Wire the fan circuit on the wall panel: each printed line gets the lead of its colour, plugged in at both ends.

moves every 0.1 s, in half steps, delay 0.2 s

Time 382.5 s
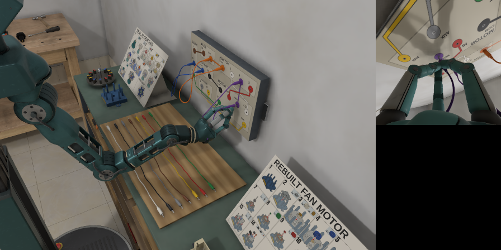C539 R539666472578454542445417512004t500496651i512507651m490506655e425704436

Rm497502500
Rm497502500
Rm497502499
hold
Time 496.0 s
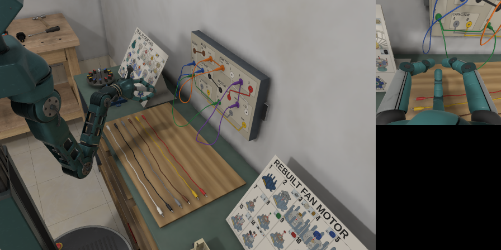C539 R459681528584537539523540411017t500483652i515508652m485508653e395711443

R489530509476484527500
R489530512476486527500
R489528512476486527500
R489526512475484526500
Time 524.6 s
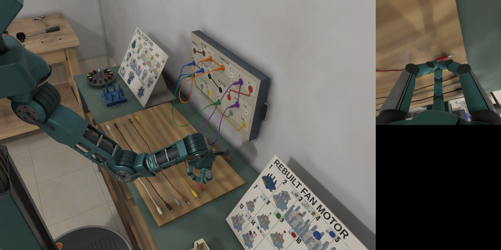C539 R513715432502600499464499407001t500492652i507504651m492504651e448689422

Rt500493501
Rt500494501m494503501
Rt500497501i504502500m497502501
Ri504502500
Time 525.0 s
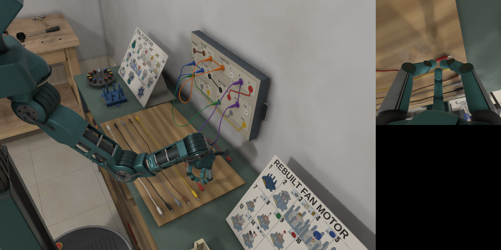C539 R513715432502600499464500407012t500486652i511507651m487507652e448689422

hold
Ri504502499
Ri503502499
Ri503502500m501499500
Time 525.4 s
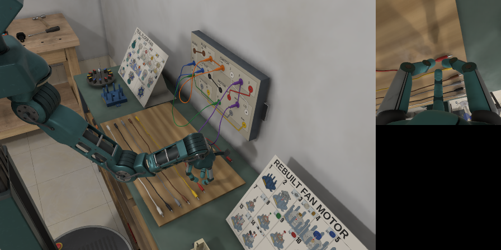C539 R513715432502600499464500407017t500484653i515509651m485508652e448689422

Ri505503501
Ri505503501
Ri505503501
Ri508505501
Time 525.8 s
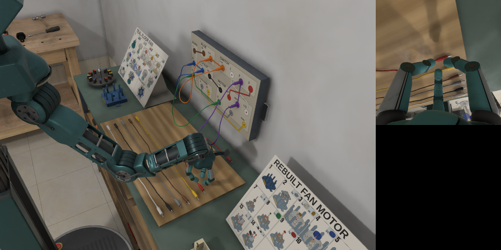C539 R513715432502600499464500407020t500484653i519511651m486508652e448689422

R498504501500504500500i513508501
R498508501500510500500
R497514500500516500500
R497518500498520501500
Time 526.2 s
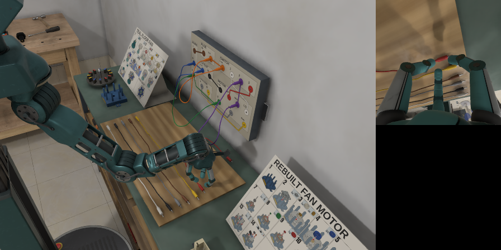C539 R513716432502600499462500407028t500484653i530517652m486508652e448689422

R496520501498520501500
R497516500500516500500
R497516500500510500500
R499518498
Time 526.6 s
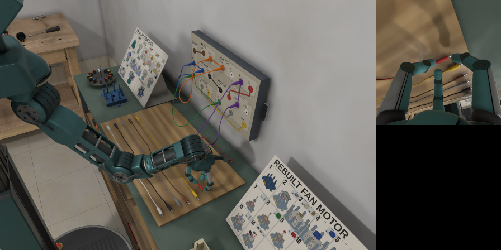C539 R512719432501600498450499413032t500484653i535520653m486508652e445691423

R500518500
R500516500
R498510501
hold
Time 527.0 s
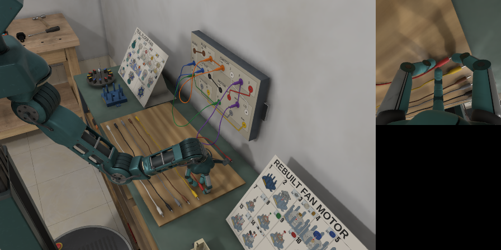C539 R512723432501600498448499415032t500484653i535520653m486508652e443693423

Rt500501500
hold
hold
Rt500501500
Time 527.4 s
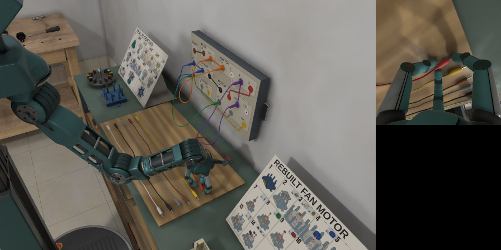C539 R512723432501600498448499415032t500484653i535520652m486508652e443693423

Ri499499500
R500504500t500510499m506496500
Rt500513499i498499500
Rm506497500
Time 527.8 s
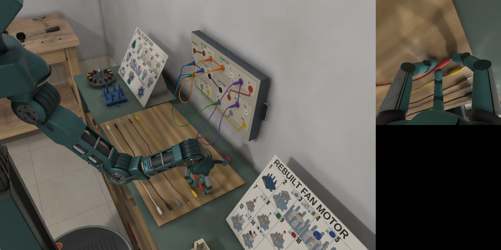C539 R512723432501600498448499415031t500485653i536520652m487508652e443693423

Rt500508499m508496499
Ri497498500m510494498
Ri497498500m511494497
Rm511494496
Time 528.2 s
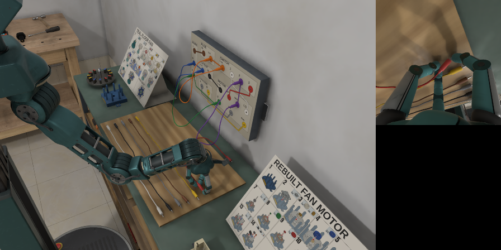C539 R512723432501600498448499415020t500496653i535520653m491505653e443693423

Ri499500499m511494493
Ri501501499m507496494
Ri503502499m503498497
Rm501499498
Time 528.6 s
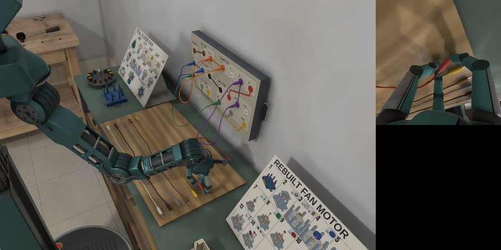C539 R512723432501600498448499415018t500495654i533519652m493504654e443693423

Ri501501500m501499499
Ri500500501
hold
hold
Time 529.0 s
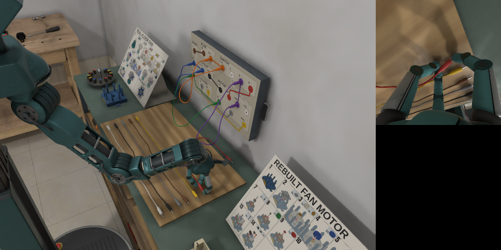C539 R512723432501600498448499415021t500496653i536521652m491505653e443693423

Ri499499501m503498499
Ri498499500m504498498
Ri497499500m505497498
R498502501491500495500i497498499m506496497
R498498501477500488500m507496497
R500498503477500488500m504498498
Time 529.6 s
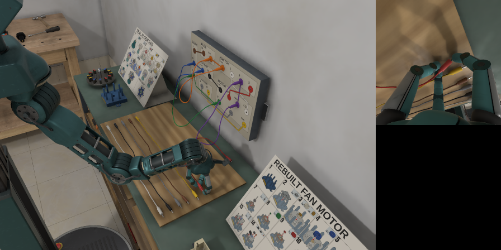C539 R512723432501600498448499415020t500497653i536521653m492505653e443693423

R500498503488500492500i501500500m501499500
Ri502501500
Rm500500499
hold
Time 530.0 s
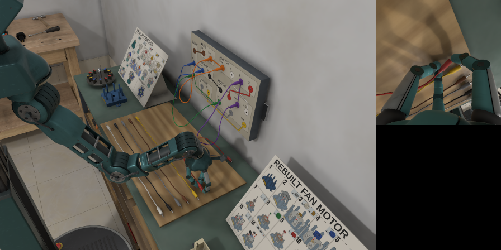C539 R512723432508599485447492415017t500497653i534519652m493504653e440695427

Rm501499499
hold
R498500501492500496500t500497500i496498500m504498500
R498498501480500488500t500499501m505497500
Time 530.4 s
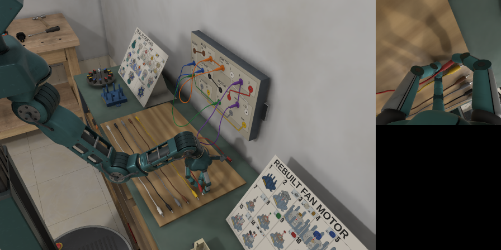C539 R512723432508599485447492415018t500499652i535520652m492505652e440696427

R498496504471500483500t500501500i496498500
R498494504466500481500t500503500i496498500m505497499
R498496504464500481500i496498500
R497498503464500481500i496498500
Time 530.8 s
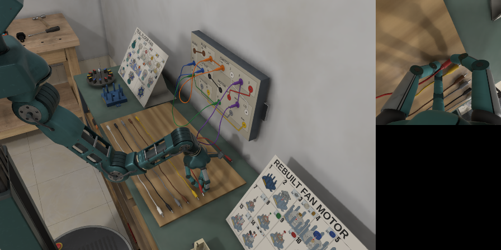C539 R512722432515595473446485417016t500496653i532518652m493504654e437698430

R498498501465500479500t500500499i496498501m503498498
R500498503465500479500t500499499i496498500
R500498503465500479500i496498500m503498497
R497500503466500481500i495497500
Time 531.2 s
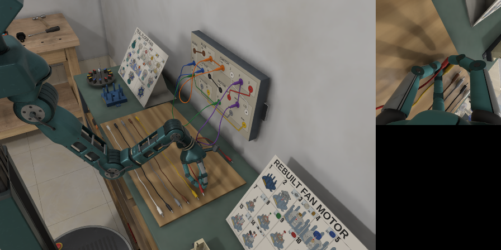C539 R512721432527582450443471423013t500496654i528516652m493504655e431701436

R498500501466500481500
R498500501465500479500i496497500
R500500500473500483500i495497500
R498500501487500493500i495497500
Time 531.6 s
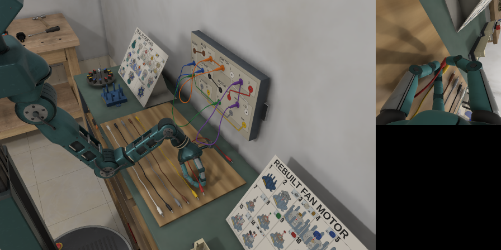C539 R512720432537563432439461431011t500495653i523513653m492505654e424704440

R500500500496500498500i495497500
Ri495497500
Ri495497500
Ri495497500
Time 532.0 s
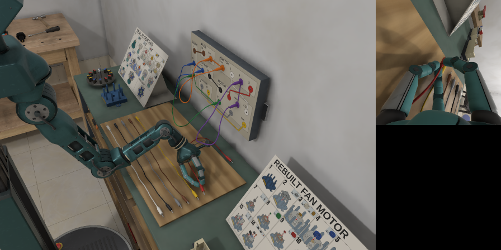C539 R512720432541551424436457437006t500495653i517510653m493504654e420706441

Ri495497500
Rt500504498i496498498m506497497
R499496498t500508496i491495495m511494494
R496488498t500513493i486492491m517490490
